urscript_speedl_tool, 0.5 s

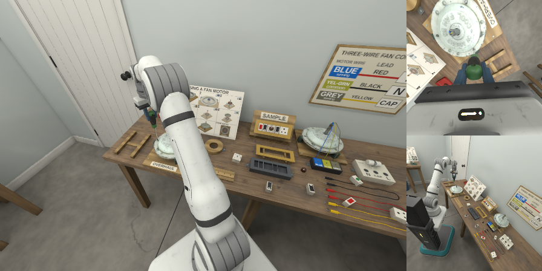R -265 482 668, -1 100 0, -74 -1 -67, 31. Base. Head -35 43. Camera 706, 0 68 74, 100 0 0

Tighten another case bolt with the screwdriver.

speedl(in_tool([-0.002, 0.000, -0.021, 0.01, 0.00, -1.09]), a=5)
rq_move(205)
set_base([0.000, 0.000, 0.000])
set_head([0.00, 0.00])
